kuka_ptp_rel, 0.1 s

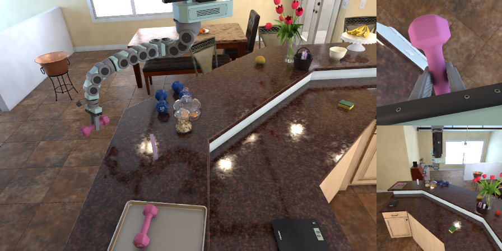R joints 31 31 -26 -2 5 -24 -13, 798 103 119, 17 11 -98, 52 -85 -1, 28. Torso joints 538. Base. Camera 637 1524 1008, -24 -78 -58, -94 34 -6

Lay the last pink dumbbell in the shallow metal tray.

GRIP(1.2)
